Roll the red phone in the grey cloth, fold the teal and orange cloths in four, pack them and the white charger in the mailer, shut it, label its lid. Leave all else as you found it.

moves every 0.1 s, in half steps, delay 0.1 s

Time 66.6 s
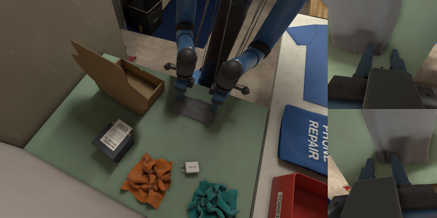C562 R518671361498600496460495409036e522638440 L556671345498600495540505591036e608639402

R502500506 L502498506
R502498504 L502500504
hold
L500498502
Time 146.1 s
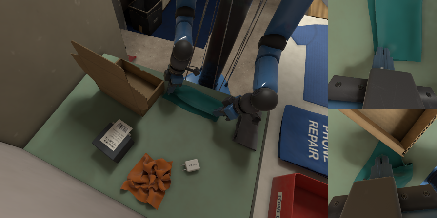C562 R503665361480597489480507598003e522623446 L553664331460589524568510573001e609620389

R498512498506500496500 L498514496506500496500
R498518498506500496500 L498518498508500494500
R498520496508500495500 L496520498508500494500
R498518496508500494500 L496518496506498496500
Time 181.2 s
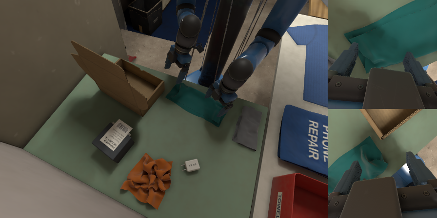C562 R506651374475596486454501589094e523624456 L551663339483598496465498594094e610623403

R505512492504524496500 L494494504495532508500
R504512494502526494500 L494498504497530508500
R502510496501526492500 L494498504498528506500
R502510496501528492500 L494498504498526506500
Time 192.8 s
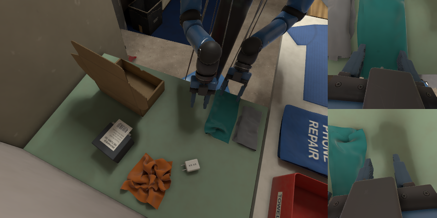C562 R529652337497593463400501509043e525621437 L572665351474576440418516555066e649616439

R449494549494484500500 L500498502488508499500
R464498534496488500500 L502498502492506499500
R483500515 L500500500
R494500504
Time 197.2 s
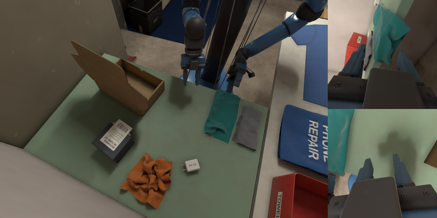C562 R526650361501592460400500498043e530623460 L583675370462508408491599512066e663617438

L498514494479504485500
L500510496485504489500
hold
L500502500498500498500
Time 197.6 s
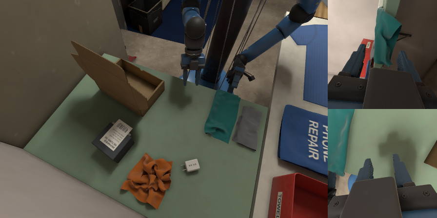C562 R526650361501592460400500498043e530623460 L583678369460500409500600500066e658618439

hold
hold
L500500494
L497500490
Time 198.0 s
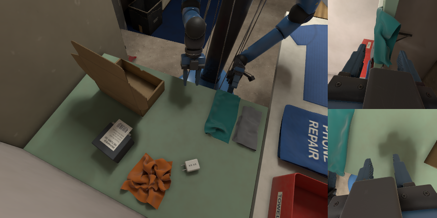C562 R526650361501592460400500498043e530623460 L583678368460500408500600500066e657619440

L495498486
L495498482
L493500480
L493500480
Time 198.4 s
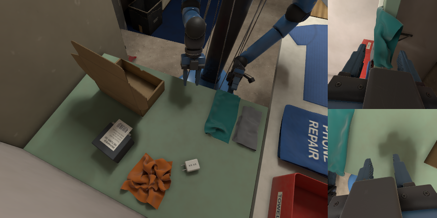C562 R526650361501592460400500498043e530623460 L582678365460500408500600500066e655619442

L493500480
L493498480
L493498482
L493496486
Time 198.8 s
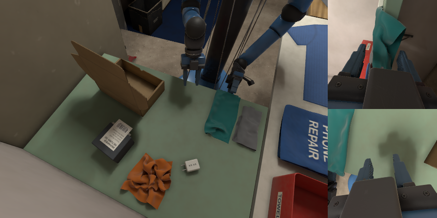C562 R526650361501592460400500498043e530623460 L580678360460500408500600500066e650620444

L498490494
L502482504
L507484512
L507488516
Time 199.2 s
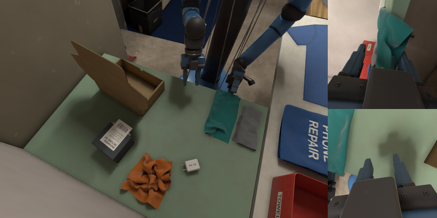C562 R526650361501592460400500498043e530623460 L580675360460500408500600500066e652619445

L507488516
L505486514
L503482512
L505482508
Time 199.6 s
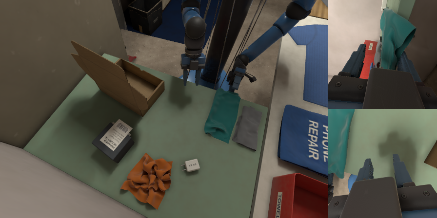C562 R526650361501592460400500498043e530623460 L581672363460500408500600500066e656618445

L502480506
L500480502
L500486498
L500490496
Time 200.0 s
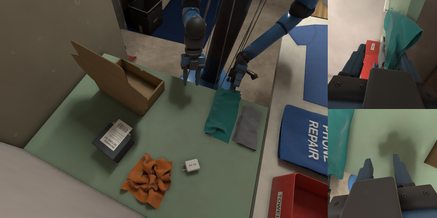C562 R526650361501592460400500498043e530623460 L581668364460500408500600500066e660617446

hold
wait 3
L498500500500500500460
L498502498500500500460
L498504498500500500460
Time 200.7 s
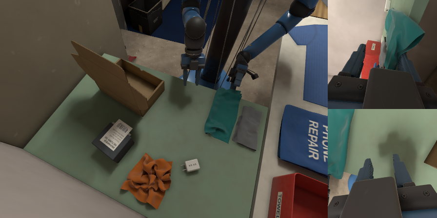C562 R526650361501592460400500498043e530623460 L581668364460500408500600500066e660617446

L500504498
L500504498500500500460
L500504498500500500460
L498504498500500500470
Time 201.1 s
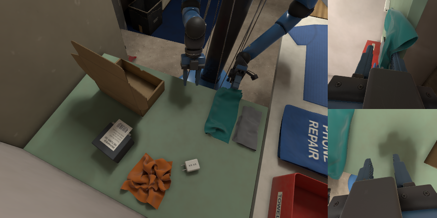C562 R526650361501592460400500498043e530623460 L581668363460500408500600500030e659617446

L498506498
L498506498
L500504498
L500502498
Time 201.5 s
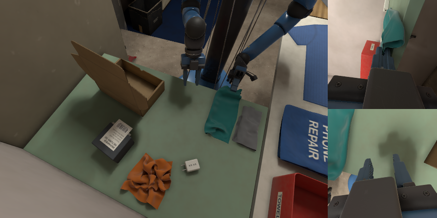C562 R526650361501592460400500498043e530623460 L581670363460500408500600500003e657618446

L500502498
hold
hold
hold
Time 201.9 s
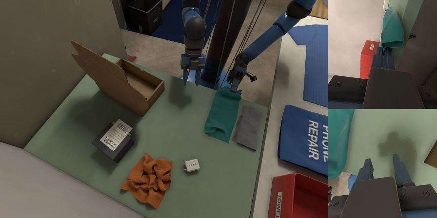C562 R526650361501592460400500498043e530623460 L581670362460500408500600500003e657618446

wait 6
L500500502
hold
hold
hold
L500490496508500497500
L500480494516500495500
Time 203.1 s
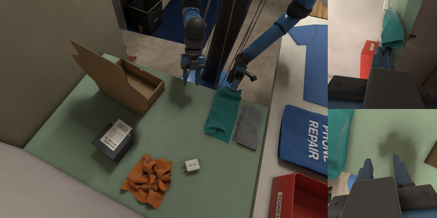C562 R526650361501592460400500498043e530623460 L581670363460500408500600500003e657618446

L499472492521500491500
L497470490527500488500
L495472490527500488500
L493474490525500488500
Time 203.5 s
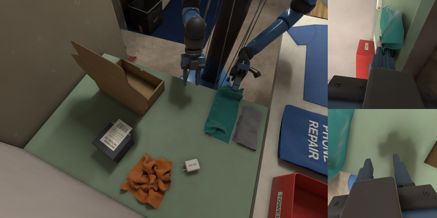C562 R526650361501592460400500498043e530623460 L580664360461520410507598519003e662614453

L493478488525500488500
L495480488525500488500
L495482488525500488500
L493482486527500488500
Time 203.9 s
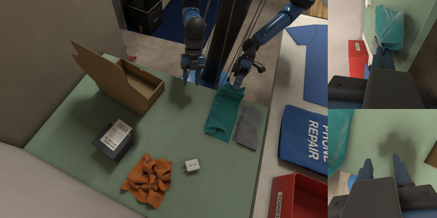C562 R526650361501592460400500498043e530623460 L579659358464539416515592536003e659614456

L491482485529502486500
L491482483531502486500
L489482481531502488500
L487484479531502486500
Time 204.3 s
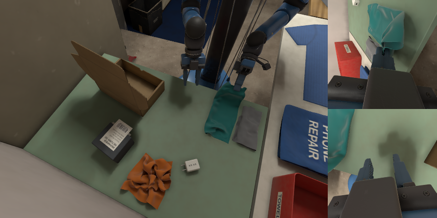C562 R526650361501592460400500498043e530623460 L577655354468560427523580555003e650618454

L488486477529500486500
L488486475529500486500
L488490473531500486500
L486494471531500486500
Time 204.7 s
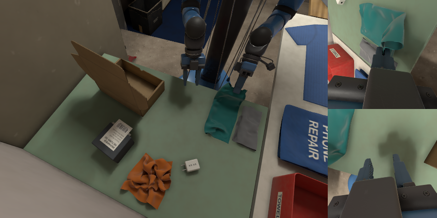C562 R526650361501592460400500498043e530623460 L575652348474577442531563571003e637623441

L486496467529500486500
L484494463529500488500
L484494463529500488500
L484496463529500486500
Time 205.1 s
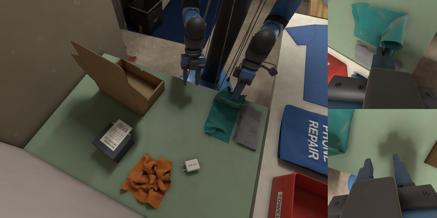C562 R526650361501592460400500498043e530623460 L571651341482590461536543583003e623624423

L484500463529500486500
L484504463525500488500
L484508463523500490500
L484514463521500491500
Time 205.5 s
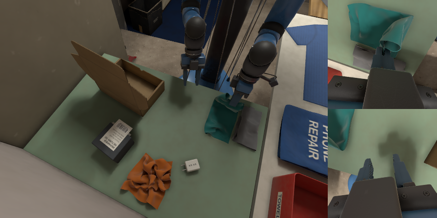C562 R526650361501592460400500498043e530623460 L568651334490597479539524589003e615621409

L484518463521500491500
L484522463521500491500
L484522463519500491500
L484522465516500493500
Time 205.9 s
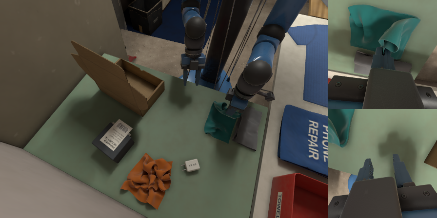C562 R526650361501592460400500498043e530623460 L564656324498600498540503591003e604613391

L486524467514500495500
L486526467512500495500
L486524471510500495500
L490520477508500495500
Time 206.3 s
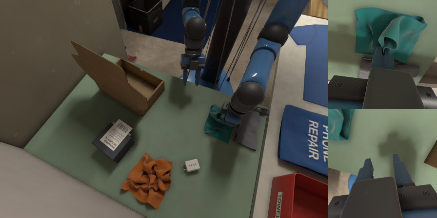C562 R526650361501592460400500498043e530623460 L560662317503600508540491591003e598604380

L495512486506500498500
L498504494
hold
hold
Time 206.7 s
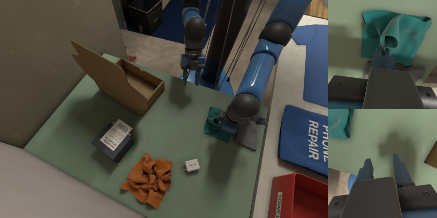C562 R526651361501592460400500498043e530623460 L559664314504599512540487591003e597601376

hold
hold
L500504498
L498508494500500498500
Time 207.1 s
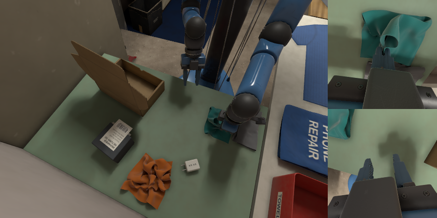C562 R526650361501592460400500498043e530623460 L559664314504599512540488591003e597601376

L495510490
L493512488
L495514488
L495514488498500500500
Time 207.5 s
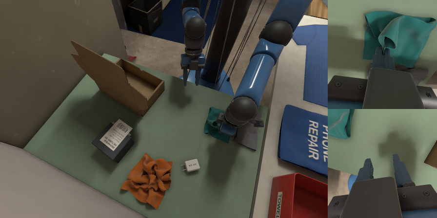C562 R526650361501592460400500498043e530623460 L558667312505599512540487591003e595598374

L495514488
L495516488498500500500
L495512490
L498508494498500500500
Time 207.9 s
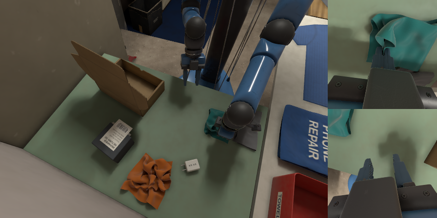C562 R526650361501592460400500498043e530623460 L557670310505599510540488591003e594594371

hold
L500502500
hold
hold
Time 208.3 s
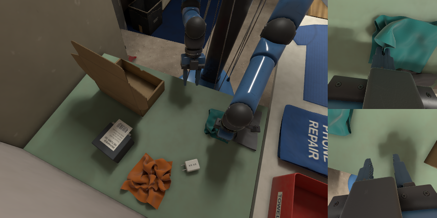C562 R526650361501592460400500498043e530623460 L557671309505599509540489591003e593593370

L498504498500498502540
L496504494498498504540
L493504486494500504540
L493504480490500505540
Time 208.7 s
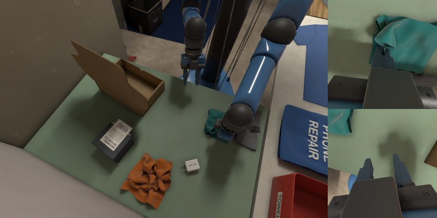C562 R526650361501592460400500498043e530623460 L556671307503600508540492591007e593593370

L491502479488500505540
L491500479488500505535
L491500481488500505500
L491498481488500505500
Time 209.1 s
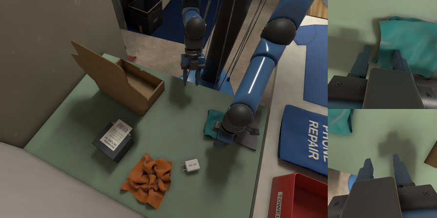C562 R526651361501592460400500498043e530623460 L554672303500600500540500592055e593594370

L491498481488500505500
L491500481488500505500
L493500480490500505500
L493498478490500505500
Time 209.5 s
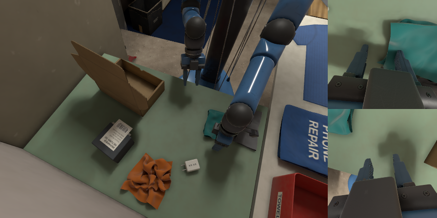C562 R526650361501592460400500498043e530623460 L552672298496600491540510591056e594594371

L493494482490500505500
L493490486488500505500
L495484492488500505500
L498482496490500505500
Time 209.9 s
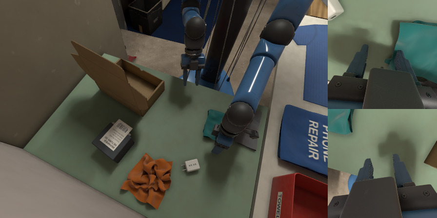C562 R526650361501592460400500498043e530623460 L551670295492598483539519590056e595597373

L500480498492500505500
L500480498494500502500
L500480500494500502500
L500480502494500502500
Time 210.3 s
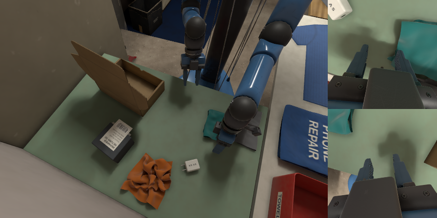C562 R526650361501592460400500498043e530623460 L551665295490597478539524589056e597601377

L502486502494500502500
L500490502496500502500
L500494502
hold
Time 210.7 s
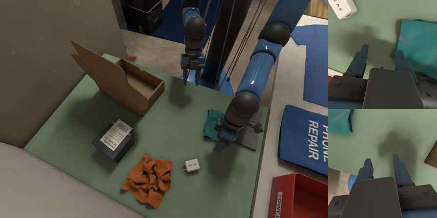C562 R526650361501592460400500498043e530623460 L551663295489596475538528588056e598603379

hold
R492496493498504500500 L496490502498492504486
R485490483496510500500 L492480505499486508500
R476484475494514500500 L486472507499480510500
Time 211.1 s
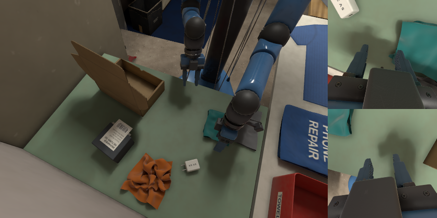C562 R525650359500591459400500500043e530623460 L550661295488596474534529589056e598603379

R472482472492516501500 L482466507499474512500
R470484470490518501500 L483466509499472514500
R472486472490518501500 L483470511499472514500
R477486477492518503500 L483472511499470514500
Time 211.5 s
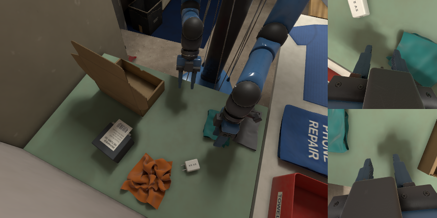C562 R518646353493588453401500514043e529622455 L546654297483594470510532594042e598606383

R479486479492516503500 L483476511499472516500
R481488483494512500500 L483480511501474518500
R483490485496510500500 L483480511503474518500
R483492485496510502500 L483480511503474518500
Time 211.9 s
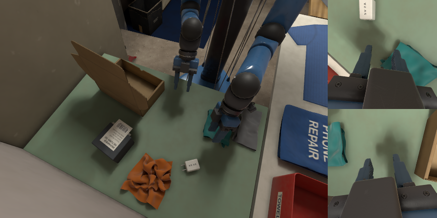C562 R514644348488586450403500524043e528621452 L542649300478592466486531594042e599608386

R483492485496510502500 L481482511505474518500
R485490485496510500500 L481484511505474520500
R485492487496510500500 L483482511503474520500
R485494489498510502500 L483484511503474518500
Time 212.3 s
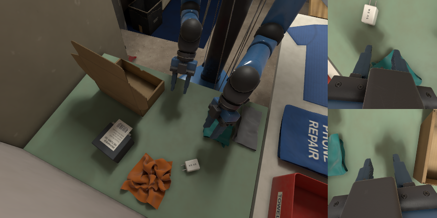C562 R511642345483584449405500531043e528620450 L538645302472589464463525590042e599609388

R487492489498508502500 L483484511503474518500
R489492489496508502500 L483486511503476520500
R487494491496510502500 L483488511505476520500
R490494493496510500500 L483488511505474520500
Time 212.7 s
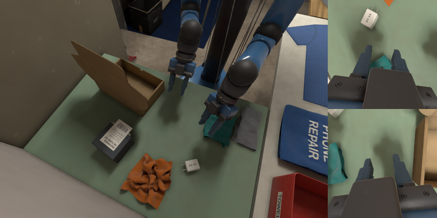C562 R508641343478583449408499538043e528619448 L535642305467586461444515581042e599611391

R492496495496510500500 L483490511503474518500
R492496497496510502500 L481492511503474518500
R494496496496508502500 L483494511503476518500
R496498498498506500500 L487496509503480514500
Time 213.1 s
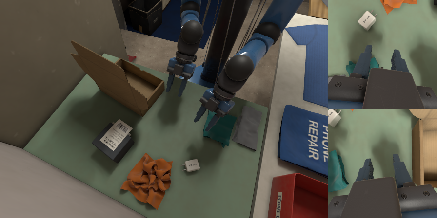C562 R506640342474581448410500544043e528619447 L531640307464583457429506570042e599612393

R500498500498504500500 L490498507503486510500
hold
R500500500500502500500 L500500502
R500500500
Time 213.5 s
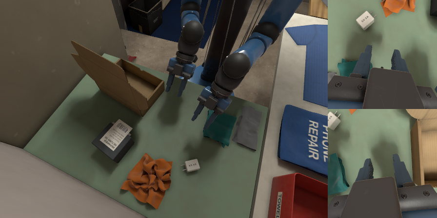C562 R506640342473581448412500547043e528619447 L529640308463581455423500564042e600613395

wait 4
R500498502
hold
hold
hold
B501500500
B507500500
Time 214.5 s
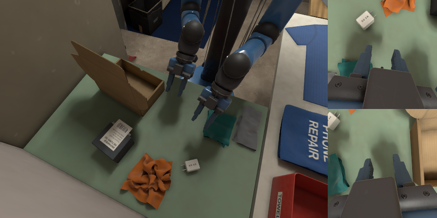C562 R506640342473581448412500547043e528619447 L529640308463581455423500564042e600613395

B516500500
B523500500
B526500500
B525500500
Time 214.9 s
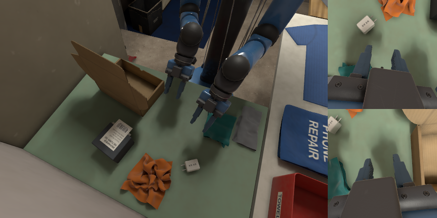C562 R504639337473581448412500547043e526619442 L527639303462581454423500564042e597613389

B522500500
B515500500
hold
hold
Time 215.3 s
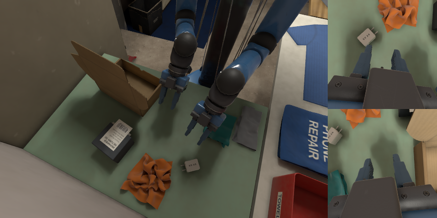C562 R499640327473581448412500547043e521619433 L522641293463581455423500564042e593613381

hold
R502498502
hold
hold
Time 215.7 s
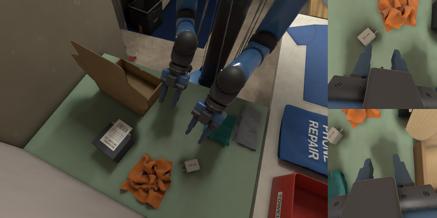C562 R499639328473581448412500547043e521619433 L523640294463581455423500564042e593613381

hold
hold
hold
R500502502 L500502502
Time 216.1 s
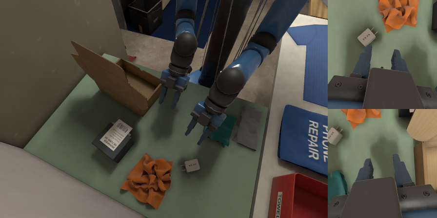C562 R499640328473581448412500547043e521619433 L523640294463581455423500564042e593613381

R500516500e500516500 L500516500e500516500
R500534500e500534500 L500534500e500534500
R500546500e500544500 L500546500e500544500
R500548500e500544502 L500548498e500544500
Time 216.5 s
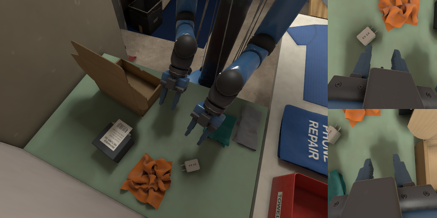C562 R499645328473581448412500547043e521625434 L523645294463581455423500564042e593619381

R500546500e500542502 L500546500e500542500
R500538500e500540500 L500538502e500540500
R500522500e500534496 L500522502e498534498
hold
